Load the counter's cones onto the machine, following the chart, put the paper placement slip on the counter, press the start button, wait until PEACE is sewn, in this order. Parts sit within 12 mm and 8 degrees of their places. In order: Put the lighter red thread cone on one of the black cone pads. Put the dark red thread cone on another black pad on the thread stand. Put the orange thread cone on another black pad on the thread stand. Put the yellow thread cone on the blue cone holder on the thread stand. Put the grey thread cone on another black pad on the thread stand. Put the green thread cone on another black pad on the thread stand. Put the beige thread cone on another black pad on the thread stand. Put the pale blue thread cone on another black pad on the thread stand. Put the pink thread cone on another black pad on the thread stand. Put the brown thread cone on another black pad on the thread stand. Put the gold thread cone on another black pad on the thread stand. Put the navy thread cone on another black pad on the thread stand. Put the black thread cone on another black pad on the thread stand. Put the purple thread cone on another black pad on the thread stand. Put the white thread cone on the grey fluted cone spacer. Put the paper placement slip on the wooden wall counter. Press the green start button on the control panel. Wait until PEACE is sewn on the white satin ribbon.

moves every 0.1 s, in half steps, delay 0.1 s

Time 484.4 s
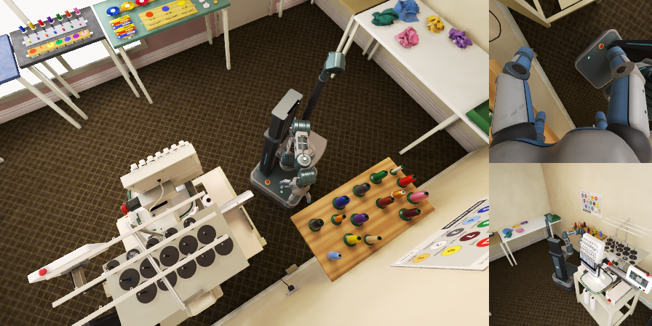C568 R574831337500600500559500581160t500407658i593500658m500593658r407500658e575775408

hold
R500496500
R500486500e500486500
R500474500e500472500
R500460500e500460500
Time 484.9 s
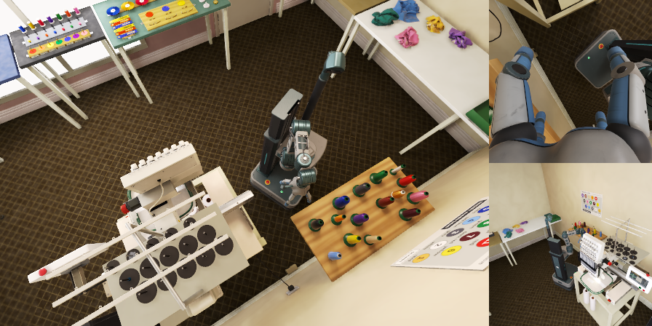C568 R574829337500600500559500581160t500407658i593500658m500593658r407500658e575774408

R500450500e498456500
R500444500e498454500
R502448500e500454500
R500452500e502454498
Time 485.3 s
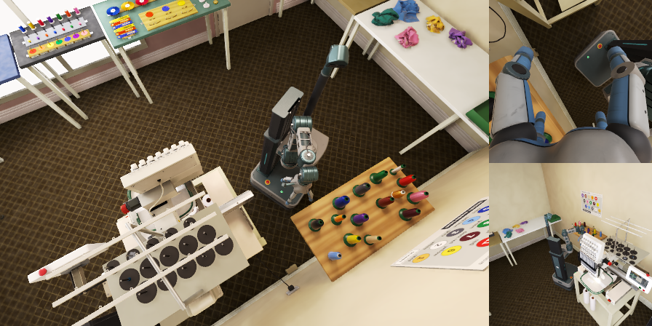C568 R574819337500600500559500581160t500407658i593500658m500593658r407500658e574765408

R500452502e500454498
R500454502e500454498
R500454500e500454498
R500458500e500454498
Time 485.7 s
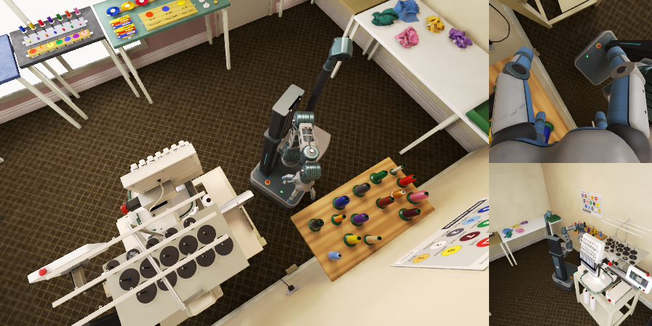C568 R574809337500600500559500581160t500407658i593500658m500593658r407500658e574755408

R500456500e500454498
R500454500e500454498
R500454500e500454498
R500460500e502454500
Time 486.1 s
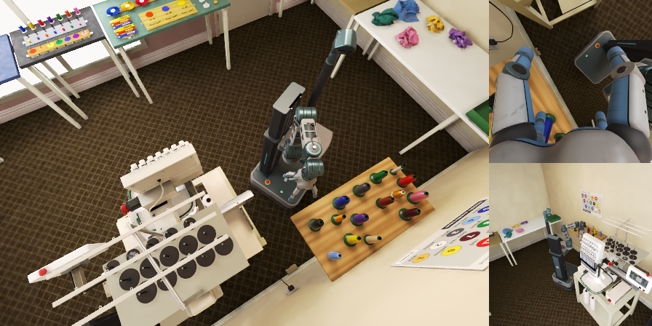C568 R574799337500600500559500581160t500407658i593500658m500593658r407500658e574746408

R500470500e504458500
R502484500e502474498
Re500492498
hold
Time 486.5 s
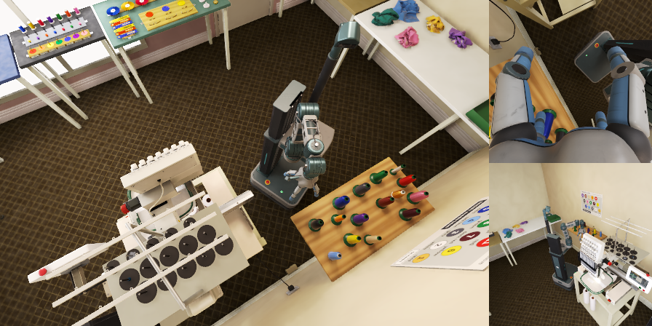C568 R574794337500600500559500581160t500407658i593500658m500593658r407500658e575737408

hold
hold
hold
E509499
E533497
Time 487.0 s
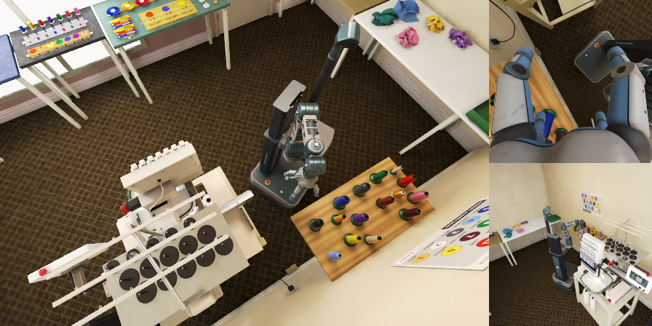C568 R574794337500600500559500581160t500407658i593500658m500593658r407500658e575738408

E565494
E598492
E622490
E633489
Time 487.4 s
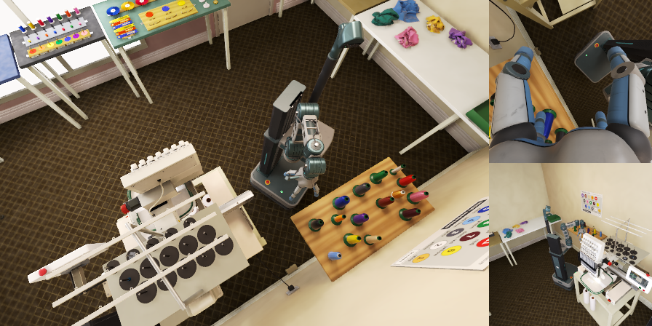C568 R574794337500600500559500581160t500407658i593500658m500593658r407500658e575738408

E629489
E611490
E580493
hold
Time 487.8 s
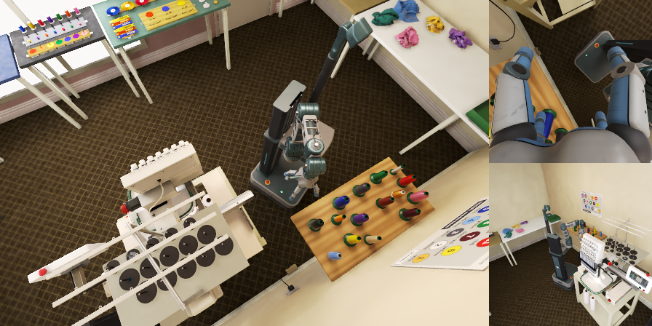C568 R574794337500600500559500581160t500407658i593500658m500593658r407500658e575738408

hold
hold
hold
hold
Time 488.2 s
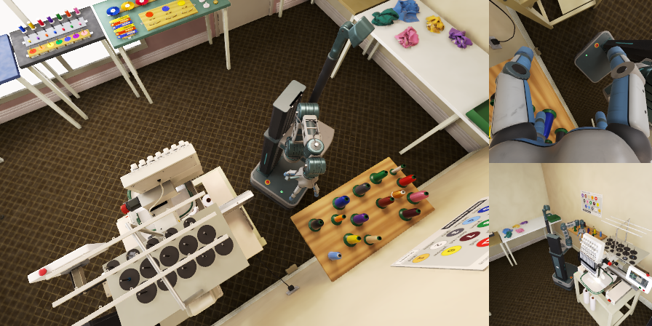C568 R574794337500600500559500581160t500407658i593500658m500593658r407500658e575738408

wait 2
E497500
E484503
E462507
E435512
E407517
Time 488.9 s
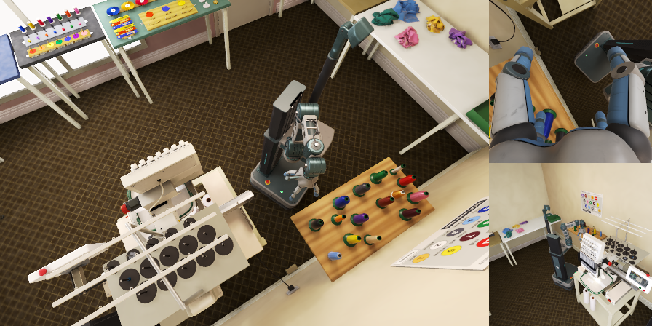C568 R574794337500600500559500581160t500407658i593500658m500593658r407500658e575738408

E383521
E362525
E346528
E335530
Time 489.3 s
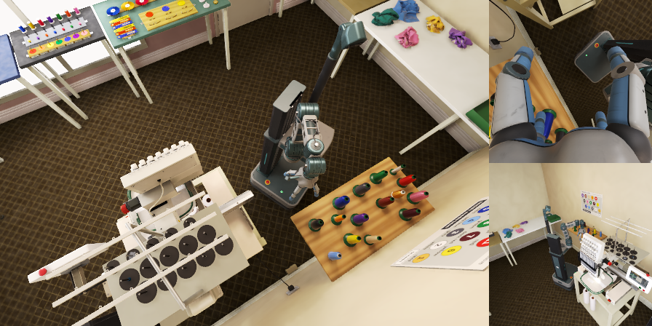C568 R574794337500600500559500581160t500407658i593500658m500593658r407500658e575738408

E330531
E330531
E336530
E348528
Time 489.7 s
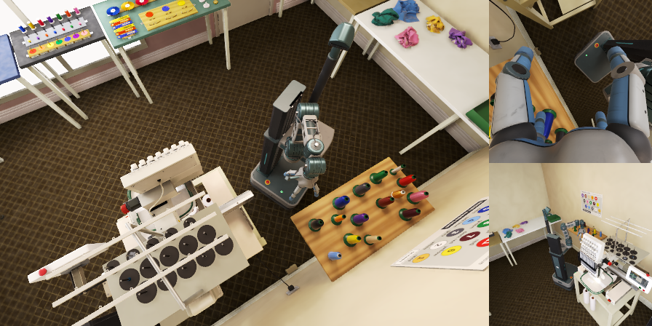C568 R574794337500600500559500581160t500407658i593500658m500593658r407500658e575738408

E365525
E387521
E412516
E440511
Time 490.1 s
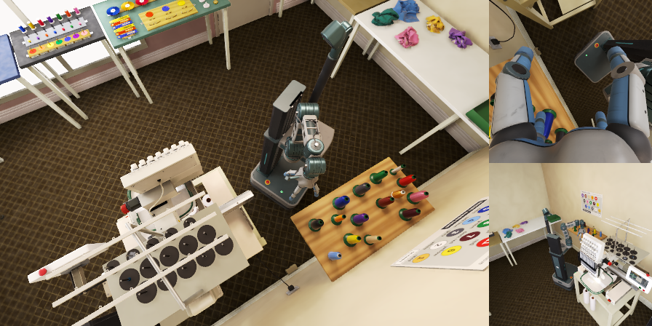C568 R574794337500600500559500581160t500407658i593500658m500593658r407500658e575738408

hold
hold
hold
hold
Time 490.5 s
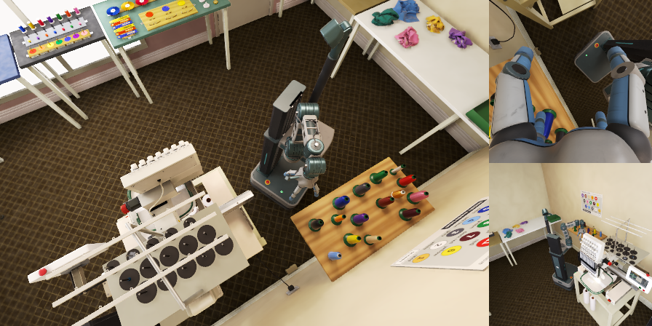C568 R574794337500600500559500581160t500407658i593500658m500593658r407500658e575738408

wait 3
E505500
E523498
E552494
E585491
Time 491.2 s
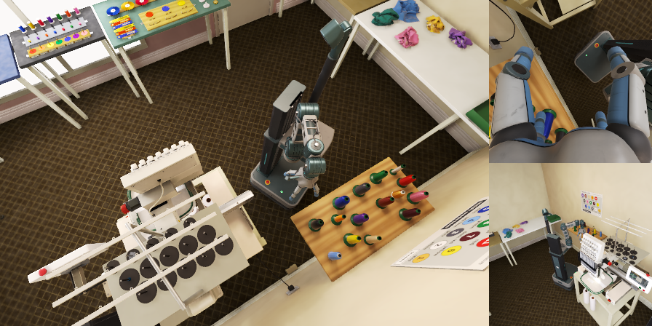C568 R574794337500600500559500581160t500407658i593500658m500593658r407500658e575738408

E614487
E635485
E644485
E640485
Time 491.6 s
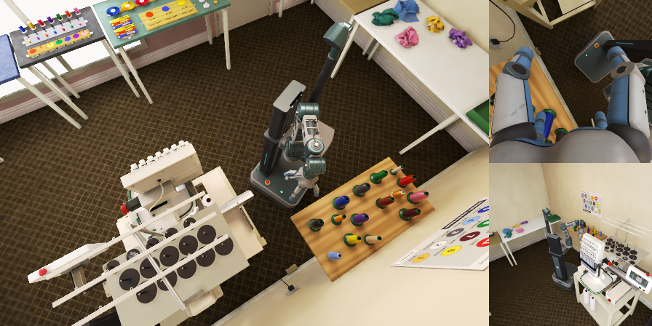C568 R574794337500600500559500581160t500407658i593500658m500593658r407500658e575738408

E624487
E597490
E562493
hold
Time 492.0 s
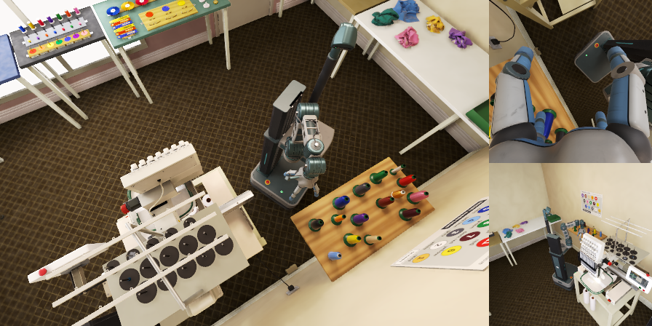C568 R574794337500600500559500581160t500407658i593500658m500593658r407500658e575738408

hold
hold
hold
hold
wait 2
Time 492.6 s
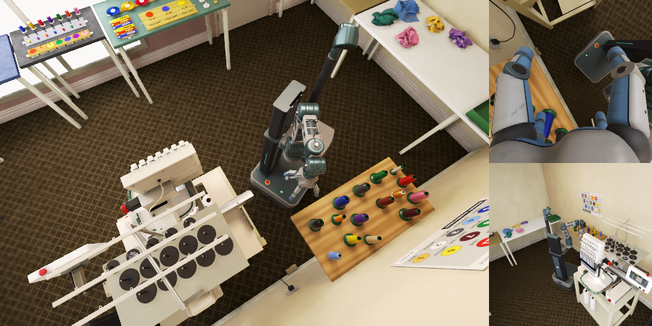C568 R574794337500600500559500581160t500407658i593500658m500593658r407500658e575738408

B494500500
B480500500
B465500500
B456500500
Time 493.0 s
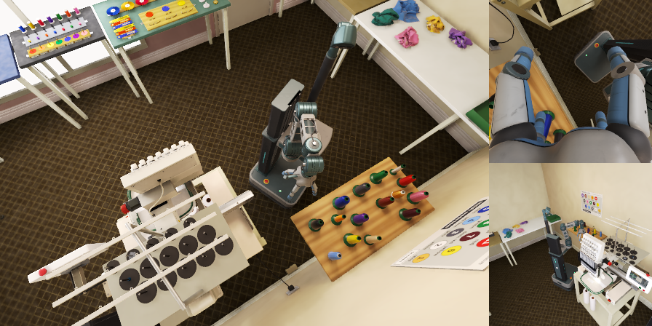C568 R570794340500600501559500581160t500407658i593500658m500593658r407500658e572738411

B454500500
B460500500
B473500500
B489500500
